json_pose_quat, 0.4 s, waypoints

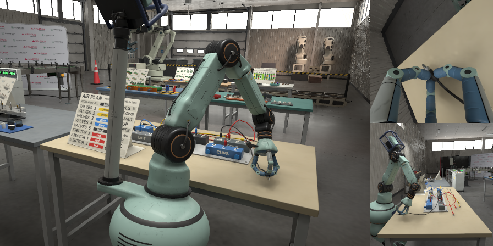R 214 -301 46, -52 -23 -82, 75 32 -57, 10, tips 0 -11 130, 13 6 133, -13 6 133. Base. Camera -805 -393 510, 88 40 -25, 42 -91 3
{"arm": {"position": [0.214, -0.301, 0.046], "rotation": [0.162, -0.523, -0.797, 0.253], "gripper": 0.010, "thumb": [0.000, -0.011, 0.130], "index": [0.013, 0.006, 0.133], "middle": [-0.013, 0.006, 0.133]}, "base": [0.000, 0.000, 0.000]}

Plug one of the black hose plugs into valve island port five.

{"arm": {"position": [0.294, -0.264, 0.170], "rotation": [0.143, -0.502, -0.821, 0.232], "gripper": 0.000, "thumb": [0.000, -0.011, 0.131], "index": [0.004, 0.003, 0.127], "middle": [-0.003, 0.003, 0.127]}}
